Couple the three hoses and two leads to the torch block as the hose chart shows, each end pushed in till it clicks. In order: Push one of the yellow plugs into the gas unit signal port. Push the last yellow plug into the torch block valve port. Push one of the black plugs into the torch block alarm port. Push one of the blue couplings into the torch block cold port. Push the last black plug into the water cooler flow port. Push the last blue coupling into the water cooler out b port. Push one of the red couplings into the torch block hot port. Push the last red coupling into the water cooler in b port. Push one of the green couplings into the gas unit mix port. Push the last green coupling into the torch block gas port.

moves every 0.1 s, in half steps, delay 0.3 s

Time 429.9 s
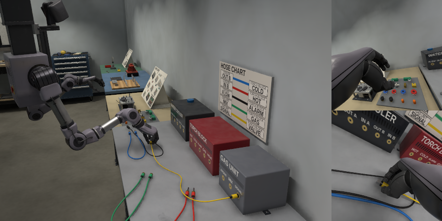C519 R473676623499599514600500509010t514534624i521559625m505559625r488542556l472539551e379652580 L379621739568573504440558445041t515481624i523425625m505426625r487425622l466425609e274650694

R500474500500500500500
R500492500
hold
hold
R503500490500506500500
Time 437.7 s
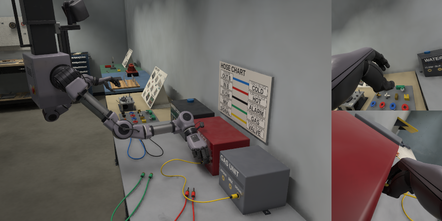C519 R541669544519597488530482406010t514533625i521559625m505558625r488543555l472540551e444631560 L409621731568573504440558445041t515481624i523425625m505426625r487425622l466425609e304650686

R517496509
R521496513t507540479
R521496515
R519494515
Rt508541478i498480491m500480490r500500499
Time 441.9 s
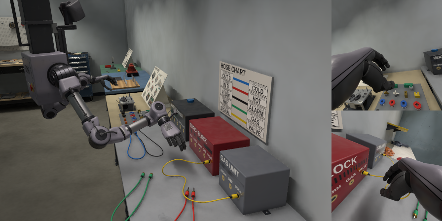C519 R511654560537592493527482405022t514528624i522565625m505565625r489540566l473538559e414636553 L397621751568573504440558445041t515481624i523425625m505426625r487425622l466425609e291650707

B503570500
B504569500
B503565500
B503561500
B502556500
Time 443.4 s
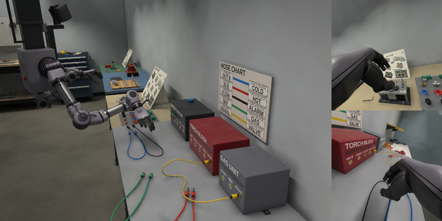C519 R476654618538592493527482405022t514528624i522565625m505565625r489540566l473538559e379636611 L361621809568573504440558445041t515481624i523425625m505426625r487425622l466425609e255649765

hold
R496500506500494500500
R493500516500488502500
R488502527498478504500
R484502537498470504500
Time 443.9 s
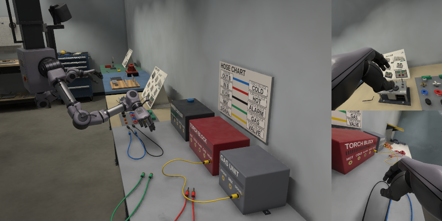C519 R476654618538592493527482405022t514528624i522565625m505565625r489540566l473538559e379636611 L361621809568573504440558445041t515481624i523425625m505426625r487425622l466425609e255650765

R481504543498464504500
R479502545498462504500
R479502547498462506500
R481502549498460506500
R481502549498460504500
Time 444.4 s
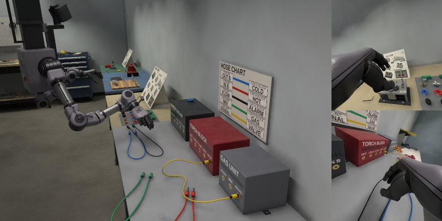C519 R471655628535594501552482417022t514528624i522565625m505565625r489540566l473538559e373637608 L361621810568573504440558445041t515481624i523425625m505426625r487425622l466425609e255650765

R479502547498460504500
R479502547498462506500
R481502547498462506500
R481502547498460506500
R481502545498462504500
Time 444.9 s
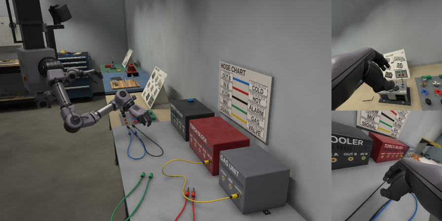C519 R466655640529595509576483438022t514528624i522565625m505565625r489540566l473538559e369638605 L361621810568573504440558445041t515481624i523425625m505426625r487425622l466425609e255650765

R481500547498460504500
R481502549498460506500
R481502549498460506500
R481502549498462506500
R479502549498462506500
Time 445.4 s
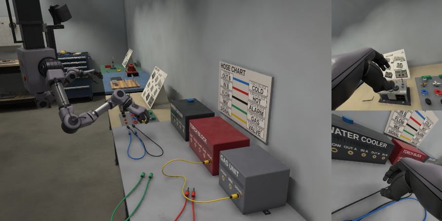C519 R461656654519597516595486472022t514528624i522565625m505565625r489540566l473538559e366638604 L361621810568573504440558445041t515481624i523425625m505426625r487425622l466425609e255650765

R481502549498462506500
R481502549498462504500
R481502549498462504500
R479502549498460506500
R481502549498462506500
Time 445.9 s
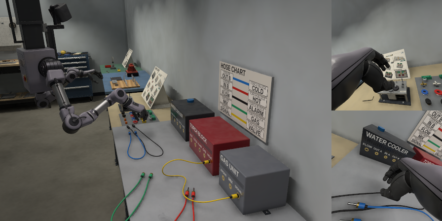C519 R456657665509598519599490503022t514528624i522565625m505565625r489540566l473538559e366639606 L361621810568573504440558445041t515481624i523425625m505426625r487425622l466425609e255650765

R483502549498462506500
R481504549498462506500
R481510543498470504500
R481520541498478502500
R482532537500488502500
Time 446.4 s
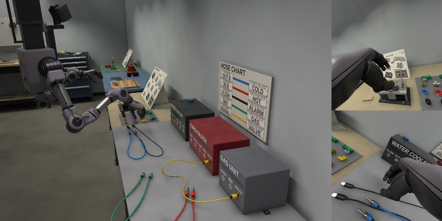C519 R451657679498598518593495537022t514528624i522565625m505565625r489540566l473538559e368642614 L361621810568573504440558445041t515481624i523425625m505426625r487425622l466425609e255650765

R484538531500494502500
R489532521
R493522512
R496510506
hold
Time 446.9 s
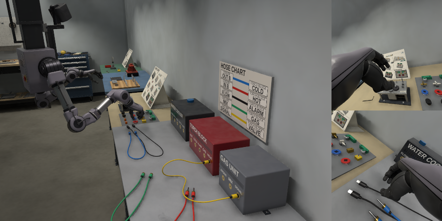C519 R446664688493598516586498550022t514528624i522565625m505565625r489540566l473538559e366648626 L361621810568573504440558445041t515481624i523425625m505426625r487425622l466425609e255650765

hold
hold
hold
R492508507503500492500t501502500i500498500m500497500
R485518515509502481500t501504500i500496500m500495500
R475528524512502473500m500495500
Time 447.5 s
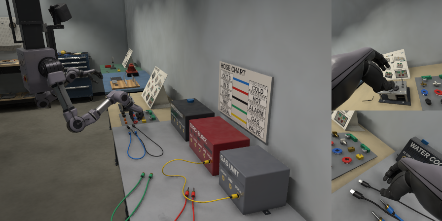C519 R445666689493598516587498550022t514528624i522565625m505565625r489540566l473538559e363649629 L361621810568573504440558445041t515481624i523425625m505426625r487425622l466425609e255650765

R472530528516502469500t500503500i500496500m500496500
R472532532516502467500t500503500m500498500
R472532530516502467500
R477532524512502473500m500498500
R483530515509502481500t500508498i500496499m500495498r500500498l500500499
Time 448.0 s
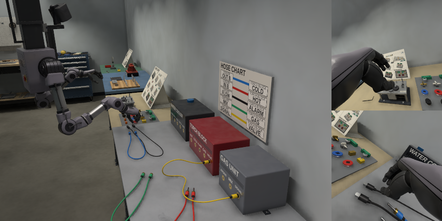C519 R441671695513596525584476548013t515532624i522560625m505559625r489540566l473538559e349653632 L361621810568573504440558445041t515481624i523425625m505426625r487425622l466425609e255650765

R491528511t500501500i500499500m500501500r500499500l500500501
R497526508t500503499i500498499m500499499r500499500l500500501
R505520508t500497501i500502500m500503501r500500501
R513512509498500506500i500502501
R515510509491500517500m500501501
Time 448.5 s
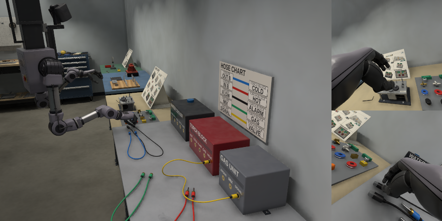C519 R437680700530590532579458544005t515537623i521557625m505557624r489540566l473538560e332655638 L361621810568573504440558445041t515481624i523425625m505426625r487425622l466425609e255650765

R517506509486500525500t500503499i500499499m500497499r500500499l500500499
R515506509482500531500t500506498i500497498m500495498r500500497l500500497
R513506509480500533500
R513508509480500533500t500508498i500496500r500500497l500500498
R513510509482500531500t501509498i500496500r500500497l500500498
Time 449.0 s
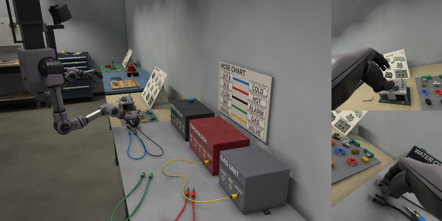C519 R440681702518595526584471546010t515534624i522559625m505559625r489540565l473538559e338655642 L361621810568573504440558445041t515481624i523425625m505426625r487425622l466425609e255650765

R510514505487500523500t501511497i500496499m500495498l500500498
R504516504493500512500i500496498r500501498l500501498
R498518500t501513496r500501498l500501498
Rt501515495i500495498
Ri500494498m500494498r500501498l500501499
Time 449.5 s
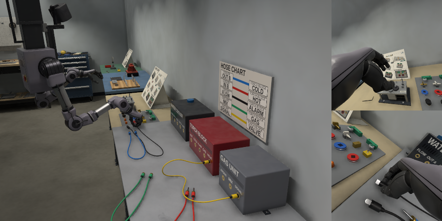C519 R443682703495599513587498548009t516534624i521558625m505558624r489540561l473538555e353654650 L361621810568573504440558445041t515481624i523425625m505426625r487425622l466425609e255650765

R496514500t501516495m500493497
R496508500t501517494i499493498l500500499
R496498500t501519494m500492497l500500499
R498476500
R498454500t502520493i499490497m500490496r500501499
R502432500
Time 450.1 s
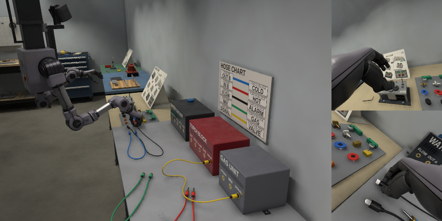C519 R443681703493599512587500548009t515535624i521559625m505558625r488542558l472539553e354654651 L361621810568573504440558445041t515481624i523425625m505426625r487425622l466425609e255650765

R502424500i499489496m500488495r500501499l500501499
R500430500
R500444500
R500468500
hold
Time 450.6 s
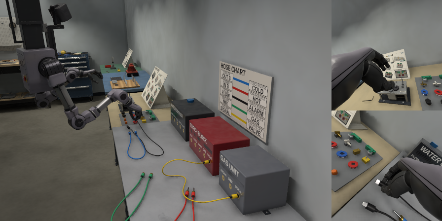C519 R442666703494599512588500548008t515535624i521558625m505558625r488543557l472540551e359652653 L361621810568573504440558445041t515481624i523425625m505426625r487425622l466425609e255650765

Rt502516494i499493497m500491495
Rt501510497i500495498m500494497r500499500l500499501
Rt501505499i500498499m500496498r500499502l500499502
Rr500499503l500499503
R500502500
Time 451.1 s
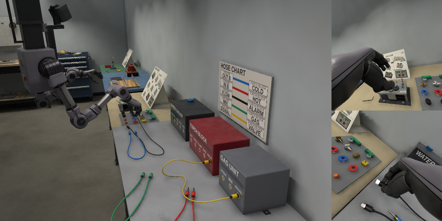C519 R442662703493599512587500548008t516535624i521558625m505558625r488543557l472540551e360652654 L361621810568573504440558445041t515481624i523425625m505426625r487425622l466425609e255650765

R500516500t500507498r500499502l500499502
R500538502
R498560502
R498572500l500500499
R500568500r500500499
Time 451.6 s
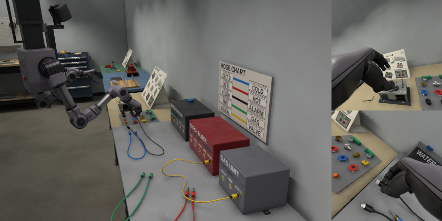C519 R443664703493599512587500548009t516534625i521558625m505558625r488541560l473539555e360652654 L361621810568573504440558445041t515481624i523425625m505426625r487425622l466425609e255650765

R500556500r500501498l500501498
R500540500i500498500
R500530500
R500522500r500500499l500500499
R498522500t500507498m500497499
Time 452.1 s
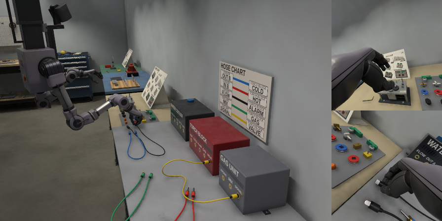C519 R442680703493599512587500549009t516534624i521558625m505558625r488542559l473539554e355653652 L361621810568573504440558445041t515481624i523425625m505426625r487425622l466425609e255650765

Rm500498499
R496516500m500499500
hold
Rr500500501l500500501
hold
Rt500508498
Rt500509498m500498500
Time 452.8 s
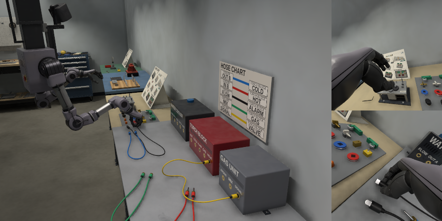C519 R443682703494599512588500548011t516532625i521559625m505557624r488542559l473539553e354653651 L361621809568573504440558445041t515481624i523425625m505426625r487425622l466425609e255650765

Rt500516496i500494498m500495499
Rt501521493i499492497m500493497
Rt501522493i499492497r500500499l500500499
Rt501523492i499491497m500493497
R496510500t501524492m500492497r500501498l500501499
R496500500t502525491i499490496l500501499
R496480500
R498458500t502523491m500490495r500500499l500500499
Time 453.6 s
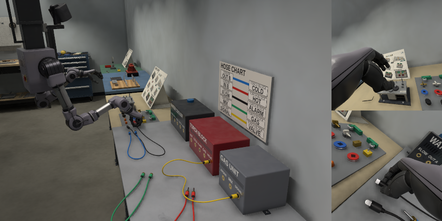C519 R443682703494599512588500548010t516532625i521558625m505556624r488542558l472539553e354654651 L361621809568573504440558445041t515481624i523425625m505426625r487425622l466425609e255650765

R502434500
R502424498
R502426500
R500438500
R500464500
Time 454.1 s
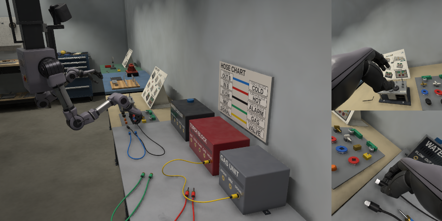C519 R442674703493599512588500548009t516534624i521559625m505557625r488543556l472540551e356653652 L361621810568573504440558445041t515481624i523425625m505426625r487425622l466425609e255650765

R500484500
hold
R500500500
hold
R504500494500504502500
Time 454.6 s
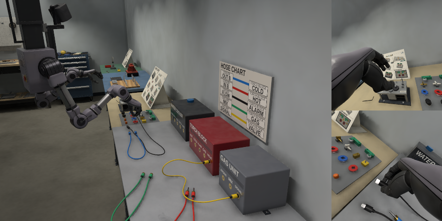C519 R442662703493599512588500548009t516534624i521559625m505557625r488543556l472540551e360652654 L361621809568573504440558445041t515481624i523425625m505426625r487425622l466425609e255650765

R507500489502510502500
R517500479502518504500
R522502468503528508500
R528500462505534510500
R529500460505536510500
R529500458503536510500
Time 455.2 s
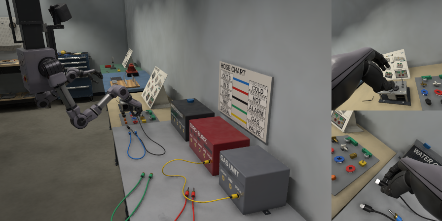C519 R444662701493599514591501542009t516534624i521559625m505557625r488543556l472540551e361651652 L361621810568573504440558445041t515481624i523425625m505426625r487425622l466425609e255650765

R529500458503536510500
R529500458505536510500
R529502458505536510500
R527500458503536510500
R527500460503536510500
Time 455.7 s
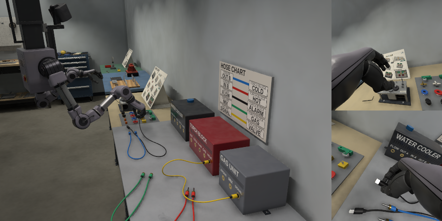C519 R451662691489597520599509512009t516534624i521559625m505557625r488543556l472540551e367650644 L361621810568573504440558445041t515481624i523425625m505426625r487425622l466425609e255649765

R527500460503536510500t502522492m500489494
R529502458503536510500
R529500458503536510500
R527500458503536510500
R527500458505536510500
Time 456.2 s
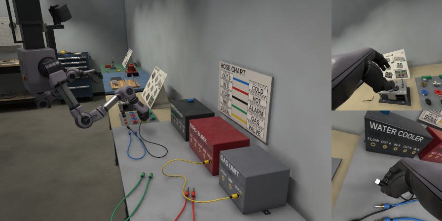C519 R458662680488595528596518480009t516534624i521559625m505557625r488543556l472540551e374646637 L361621810568573504440558445041t515481624i523425625m505426625r487425622l466425609e255649765

R527500458505536510500
R529500458503538510500
R529500458503538510500
R527500460503536510500
R527500458503536510500
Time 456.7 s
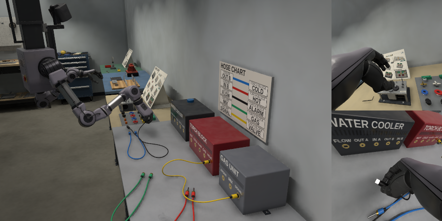C519 R466662669490593536583528451009t516534624i521559625m505557624r488543556l472540551e381641631 L361621809568573504440558445041t515481624i523425625m505426625r487425622l466425609e255649765

R527500458503536510500
R527500458505536510500
R525500460503536510500
R526500462503534508500
R520500471502528506500
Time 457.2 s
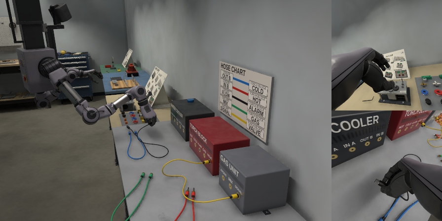C519 R473662659494591541559536428009t516534624i521559625m505557624r488543556l472540551e388636629 L361621810568573504440558445041t515481624i523425625m505426625r487425622l466425609e255650765

R515500479502518504500
R507500489500508502500
hold
hold
R498502500500500500500
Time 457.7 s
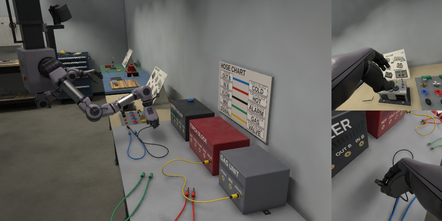C519 R479662650499589545536542417009t516534624i521559625m505557624r488543556l472540551e393631628 L361621809568573504440558445041t515481624i523425625m505426625r487425622l466425609e255650765

hold
R500500500
hold
B500495499
B501485496
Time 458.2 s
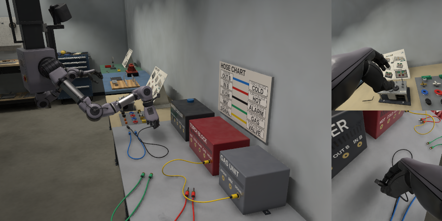C519 R479662650500589545535542416009t516534624i521559625m505557624r488543556l472540551e393631628 L361621810568573504440558445041t515481624i523425625m505426625r487425622l466425609e255650765

B503472493
R506496494500500500500 B504460490
Rt503522492m500489494 B505451488
B505442486
B506437485
B506433484
